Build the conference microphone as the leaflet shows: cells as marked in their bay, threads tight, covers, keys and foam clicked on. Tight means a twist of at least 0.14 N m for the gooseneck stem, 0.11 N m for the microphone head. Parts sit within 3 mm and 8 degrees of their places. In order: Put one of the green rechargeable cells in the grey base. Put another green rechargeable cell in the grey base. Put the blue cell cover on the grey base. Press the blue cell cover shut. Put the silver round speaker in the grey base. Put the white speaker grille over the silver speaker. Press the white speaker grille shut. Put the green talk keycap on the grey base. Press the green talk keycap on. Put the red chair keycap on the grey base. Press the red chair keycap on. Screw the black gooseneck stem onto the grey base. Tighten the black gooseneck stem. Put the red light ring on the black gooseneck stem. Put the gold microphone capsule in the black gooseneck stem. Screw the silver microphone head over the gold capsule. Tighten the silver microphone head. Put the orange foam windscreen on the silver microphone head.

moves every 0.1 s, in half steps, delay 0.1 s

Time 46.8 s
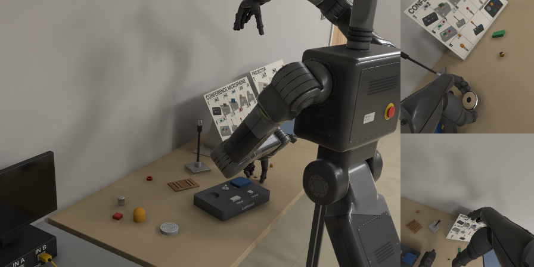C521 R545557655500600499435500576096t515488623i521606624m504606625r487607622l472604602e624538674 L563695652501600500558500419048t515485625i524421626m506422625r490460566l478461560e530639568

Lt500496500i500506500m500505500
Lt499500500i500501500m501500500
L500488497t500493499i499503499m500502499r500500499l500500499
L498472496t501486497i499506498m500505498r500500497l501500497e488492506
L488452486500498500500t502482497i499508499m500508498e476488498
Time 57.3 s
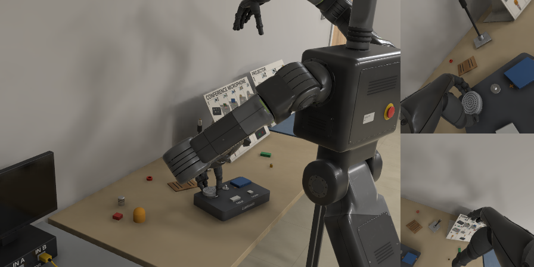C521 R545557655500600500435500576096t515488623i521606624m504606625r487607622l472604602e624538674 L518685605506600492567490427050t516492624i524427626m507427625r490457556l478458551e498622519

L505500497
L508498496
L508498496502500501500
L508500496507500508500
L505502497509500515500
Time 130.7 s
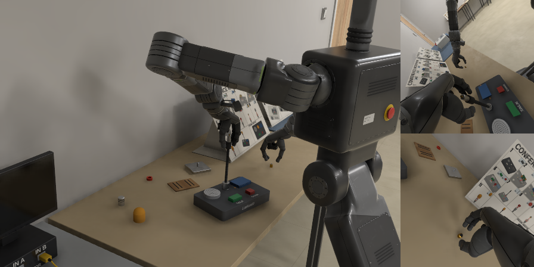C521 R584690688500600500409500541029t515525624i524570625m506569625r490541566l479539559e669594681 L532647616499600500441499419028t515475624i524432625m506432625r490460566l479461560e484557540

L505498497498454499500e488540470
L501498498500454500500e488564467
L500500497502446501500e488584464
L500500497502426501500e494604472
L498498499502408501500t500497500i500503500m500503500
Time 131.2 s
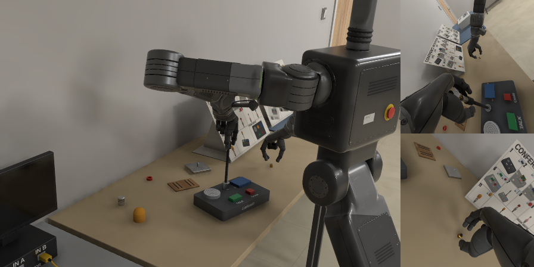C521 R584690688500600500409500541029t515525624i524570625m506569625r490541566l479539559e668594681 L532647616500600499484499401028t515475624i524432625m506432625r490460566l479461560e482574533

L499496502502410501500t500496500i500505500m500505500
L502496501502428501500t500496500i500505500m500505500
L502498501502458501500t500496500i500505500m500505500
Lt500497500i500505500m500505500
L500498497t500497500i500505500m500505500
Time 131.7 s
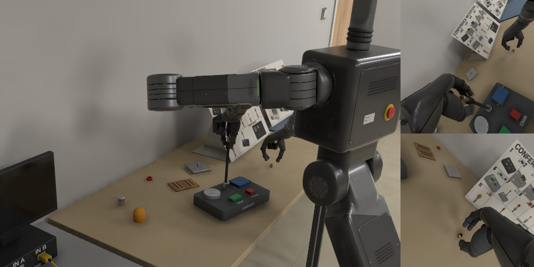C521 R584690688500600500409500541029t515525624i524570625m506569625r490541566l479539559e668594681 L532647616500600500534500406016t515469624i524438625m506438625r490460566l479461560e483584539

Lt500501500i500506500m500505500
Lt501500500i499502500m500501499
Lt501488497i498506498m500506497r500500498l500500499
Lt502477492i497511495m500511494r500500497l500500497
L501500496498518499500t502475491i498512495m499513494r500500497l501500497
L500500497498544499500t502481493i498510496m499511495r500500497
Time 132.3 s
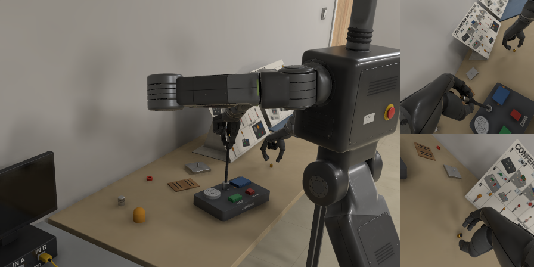C521 R584690688500600500409500541029t515525624i524570625m506569625r490541566l479539559e668594681 L532647616500600500531500405010t515467624i524442625m506441625r490460564l479461557e483583539

L500498497500566500500r500500497l501499497e495466458
L501500496500580500500t502479492i498511496m500511495r500500497e496452466
L501500496500584500500t502475489i497514494m500513493r500500497l500500498
L501500496500578500500t501474489i497515494r500500497l500500498
L501500496501568498500m499514493l500500498
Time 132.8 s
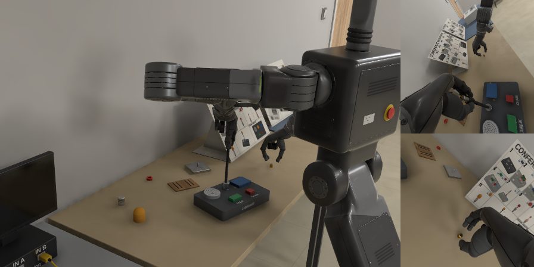C521 R584690688500600500409500541029t515525624i524570625m506569625r490541566l479539559e669594681 L532647616499600499467499405010t516466624i523442625m506441625r490460559l479460553e482573533

L500498497501562498500r500499498l500499498
L500498497500562500500e503470525
L498500499500566500500
L500500500500568500500r499499499l500499499
L501498498500570500500e501530531
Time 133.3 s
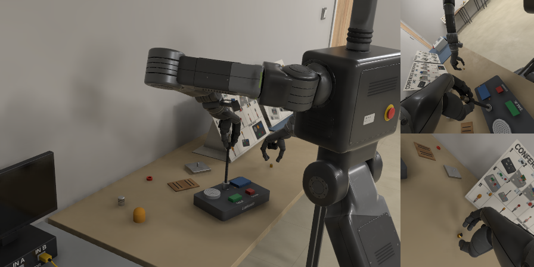C521 R584690688500600500409500541029t515525624i524570625m506569625r490541566l479539559e669594681 L532647616499600500426499432009t516466624i523442625m505442625r490459557l479459552e482568537

L500498497500584500500
L500498500500600500500t501474489r500498499e509528569
L500498500500612500500
L501498498500616500500e526514602
L501498498500618500500
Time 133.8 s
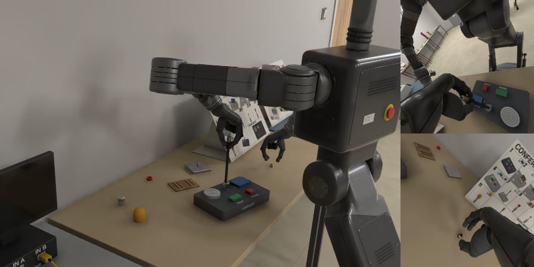C521 R584690688501600500409500541029t515525624i524570625m506569625r490541566l479539559e668594681 L532647616500600500402500518009t516466624i523442625m505442625r490457556l478459551e485576555

L501498498499618502500e538502600
L503498500500616503500e541494592
L503498500500616503500
L501498498500604503500e537492566
L501498498499586502500
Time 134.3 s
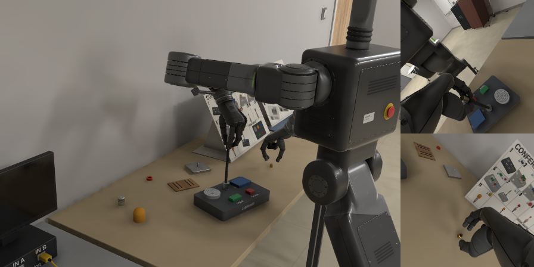C521 R584690688500600500409500541029t515525624i524570625m506569625r490541566l479539559e668594681 L532647616501600500461500592009t517467624i523442625m505442625r490457556l478459551e494576576

L501498498502556501500t498474489m500512494
L501498498502526501500
hold
Lt494474489
hold
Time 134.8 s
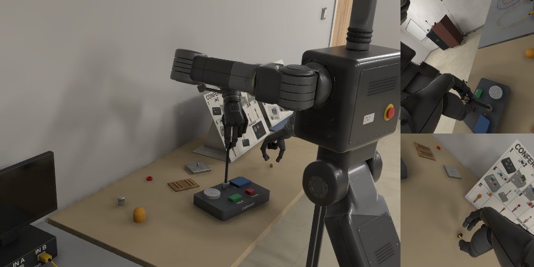C521 R584690688500600500409500541029t515525624i524570625m506569625r490541566l479539559e669594681 L532647616500600500484500599009t519467624i523441626m506443625r490457556l478459551e497575579

Lt496483494i499510496m500507497
L500498497502498501500t499496499i500503499m500502499e500492500
L500498497500496500500t500501500i500499500m500499500
Lt500501500i499499500m500499500
L501500498498492506500t500502500i499498500m500498500
L503502500495476522500t499502500i499498500m500498500
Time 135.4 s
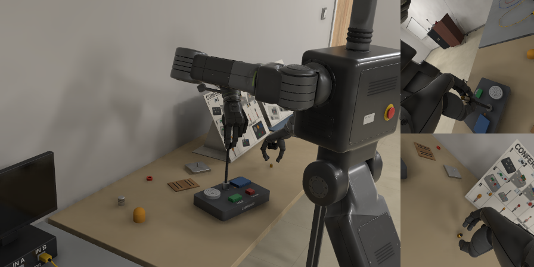C521 R584690688500600500409500541029t515525624i524570625m506569625r490541566l479539559e669594681 L532647616500600500482500598013t520468624i524439626m505442625r490457556l478459551e497574579

L504506501488452537500t498507500i500492500m500491500r500501502l500501501
L506512502481428543500t497509500i500490499m500488500r500503503l500502505e525506533
L505522504475410541500t497506500r500502506l500501504e523516529
L502532507470402537500t497503500m501496500r500501504e519530521
L498542506469400529500i500499500l501501504e511542509
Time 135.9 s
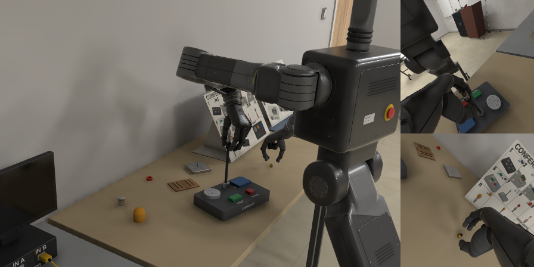C521 R584690688500600500409500541029t515525624i524570625m506569625r490541566l479539559e669594681 L532650617475594476433501574033t517477624i523429625m506429625r490460561l478460555e502577586

L495550503478400515500r500500502l501501504e489548481
L492554501488398506500r500500502e468546451
L490560497497398500500r500500502l500500502e454544430
L489562494502400501500r500500502e449538413
L489562494503400500500r500500502e451534404
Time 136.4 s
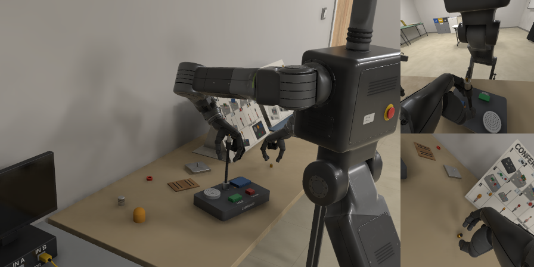C521 R584690688500600500409500541029t515525624i524570625m506569625r490541566l479539559e669594681 L532664617502586449400500495034t515478624i523428625m506429625r490460564l479461559e495589574

L492562494503400500500e456534398
L493562492503398500500r500500501e461528392
L495558491503398500500
L495548491503400500500
L496538489503404503500
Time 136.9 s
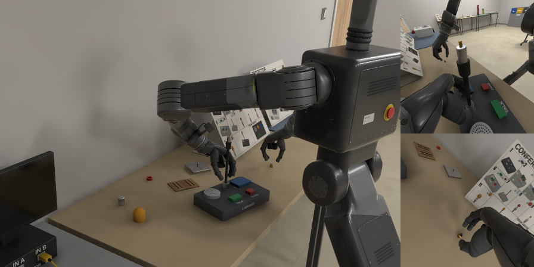C521 R584690688500600500409500541029t515525624i524570625m506569625r490541566l479539559e669594681 L532680616540586469440499420034t515478624i523428625m506429625r490460566l478461560e486595549

L498526490503418503500
L501514493504438501500
L503504497503468500500
hold
hold
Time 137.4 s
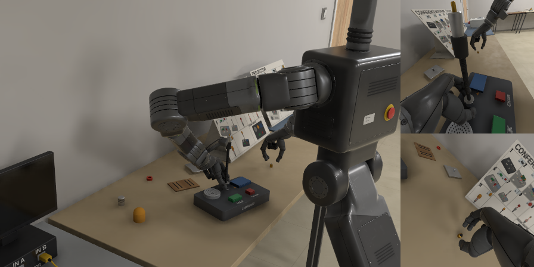C521 R584690688500600500409500541029t515525624i524570625m506569625r490541566l479539559e669594681 L531685616550586494489500401034t515478624i523428625m506429625r490460566l478461560e485595538

hold
hold
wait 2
L503498500
hold
hold
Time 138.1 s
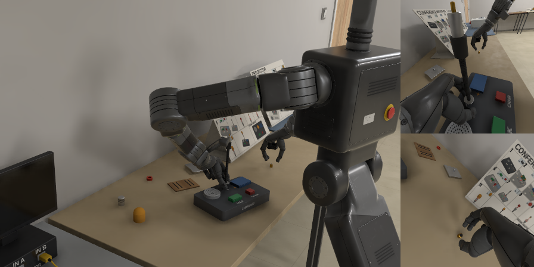C521 R584690688500600500409500541029t515525624i524570625m506569625r490541566l479539559e669594681 L532685616550587494489500401034t515478624i523428625m506429625r490460566l478461560e485595539

hold
L500498497500498500500t500497500i500503500m500504500
L498500496t500496500i500504500m500505500
Lt500496500m500505500
Lt500496500i500504500m500505500
Lt499496500i500504500m500505500
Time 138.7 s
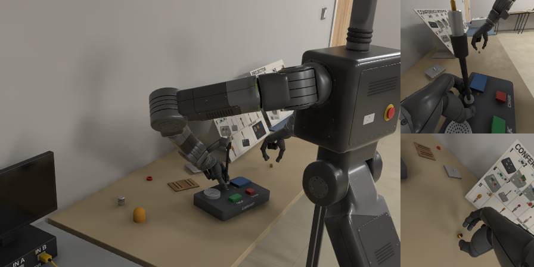C521 R584690688500600500409500541029t515525624i524570625m506569625r490541566l479539559e669594681 L531685616550587495490500401025t516473624i523433625m506435625r490460566l478461560e485595538

Lt499496500i500504500m499500500
Lt500496500i500504500m500499499
L501498498500502500500t500501500i500499500m500501499
L501498498500516500500t501490497i500504499m500507498r500500499l501500499
L502498501502530501500t502480493i499510497m499512496r500500497l501500497
L502498501500538500500t502476491i498512496m499513495
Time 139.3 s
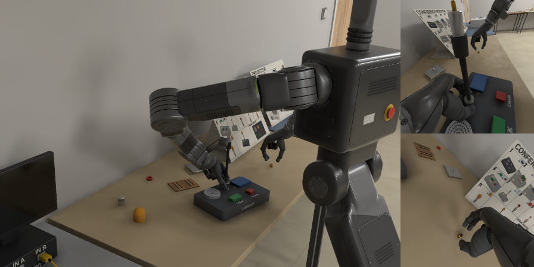C521 R584690688500600500409500541029t515525624i524570625m506569625r490541566l479539559e669594681 L531685616550587493486500401020t515470624i524435625m506436625r490460566l479461560e485596538

L503498503500542500500r500500497l501500497
L503498503500542500500t501476491i498511496r500500497l501500497
L503496500500542500500t500474490i499512496m500512495r500500497
L503496500500540500500t499472489i499513496r500500497l500500498e509504546
L503496500500540500500m501512495r500499497l500500498
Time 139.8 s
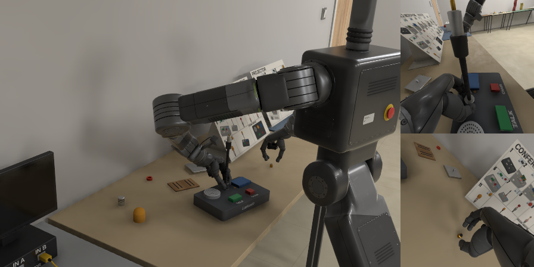C521 R584690688500600500409500541029t515525624i524570625m506569625r490541566l479539559e669594681 L531685617543587475450500413017t518469624i523437625m505438624r490460560l480461555e488600547

L504496501500542500500t498472489
L506496499498542499500r500499498l500499498
L506496499498542499500
L504496498499542502500
L504496498499542502500t495472488r499499499l500499499
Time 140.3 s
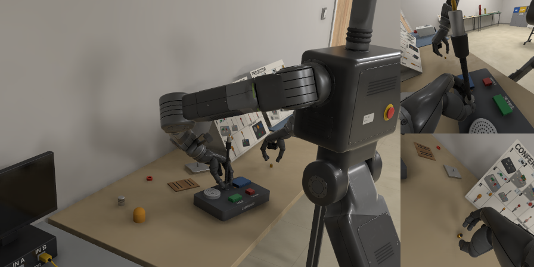C521 R584690688500600500409500541029t515525624i524570625m506569625r490541566l479539559e669594681 L532685617533586462423501436016t519469624i524438625m506438624r491459557l479460552e492602559

L503496500500542500500e523498557
L503496500500542500500
L503496500499540502500t494472488i498510496m500512496r500498499l500499500
L501496498499526502500
hold
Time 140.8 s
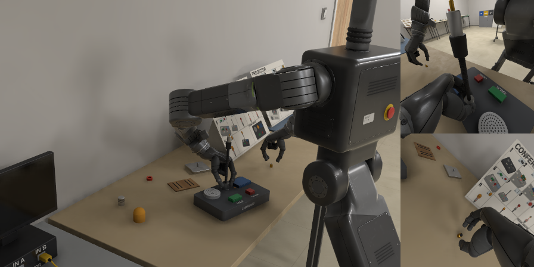C521 R584690688500600500409500541029t515525624i524570625m506569625r490541566l479539559e669594681 L532685617519587454408500462016t519469624i523438625m506438624r490458556l478459551e496602569

L501498496500504500500t493472488i499512496
hold
hold
L499498494497498500500t495485495i499506498m500506498
L499496494496496499500t501500500i499500500m500501500
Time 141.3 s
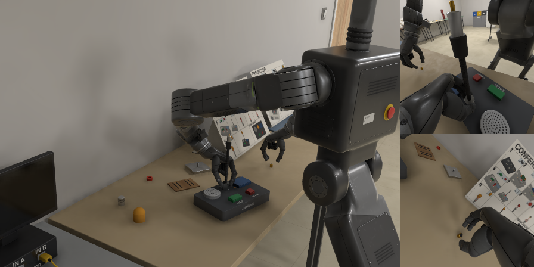C521 R584690688500600500409500541029t515525624i524570625m506569625r490541566l479539559e669594681 L532685617517587454406500466017t519469624i524437625m506438624r490457556l478458551e497603570

L499496494497494500500t500501500i500499500m500499500
L499496494498494499500t500501500i500499500m500498500
L498484496500496500500t500501500i500498500m500498500
L496472505t500502500i500497500m500498500
L487456526t498509500i500491500m501492500r500502504l501502502
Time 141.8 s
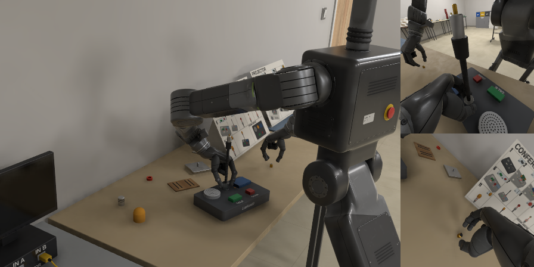C521 R584690688500600500409500541029t515525624i524570625m506569625r490541566l479539559e669594681 L532683617519586453407500463022t519472625i523435625m505435625r490457556l478458551e496601569

L483452540t497508500i500493500m501491500r500501503l501503503
L488464534m501494500r500502506l500502505e509500517
Lt498502499r500501504e508524496
Lr500500504l500500503e507540485
L498498496t499500500r500500502e509542482
